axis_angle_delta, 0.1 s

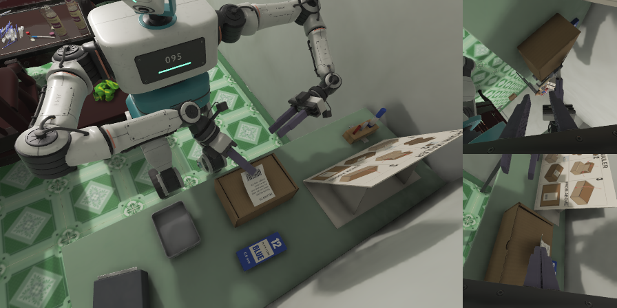R 473 81 141, 60 48 -64, 74 -4 67, 0. L 390 239 141, 17 -95 -28, 82 -3 58, 40. Base. Camera 720 -167 792, -43 29 -86, 50 87 5

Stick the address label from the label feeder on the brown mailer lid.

right position: -0.6 0.0 -1.8; rotation: -0.22 0.96 0.16 0.1; gripper: 0.0
left position: 0.0 0.0 0.0
base: 0.0 0.0 0.0
